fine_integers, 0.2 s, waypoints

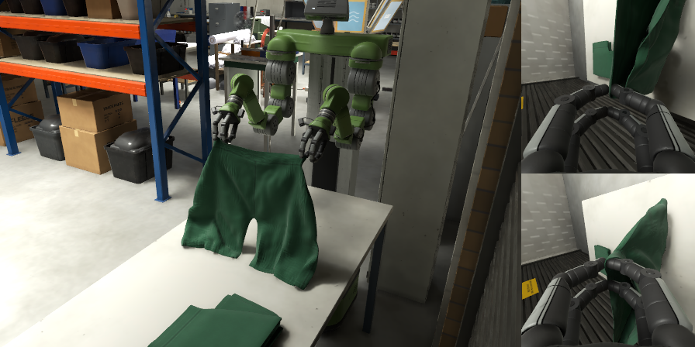R 631 -150 1179, 73 9 -67, -67 -1 -74, 0, tips 19 -8 144, 18 5 143, -18 4 142, -18 -5 142. L 626 200 1179, 74 -5 -67, -67 -2 -74, 0, tips 19 9 144, 18 -6 143, -18 -5 142, -18 4 142. Base. Camera 1835 730 1702, -79 -46 -41, -51 86 1
63122,-14965,117901,-17470,16619,-6746,0,1866,-792,14431,1842,536,14320,-1842,399,14246,-1842,-538,14249,62555,19974,117853,-17382,17536,-8245,0,1874,919,14390,1842,-615,14329,-1842,-494,14226,-1842,449,14248,0,0,0

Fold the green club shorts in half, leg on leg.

60625,-14955,116417,-17660,16807,-6551,0,1872,1608,12940,1842,-2660,12123,-1842,-2555,12215,-1842,2494,12213,60037,19893,116467,-17527,17714,-7992,0,1828,-1394,13048,1842,2545,12191,-1842,2418,12297,-1842,-2632,12133,6,4,0
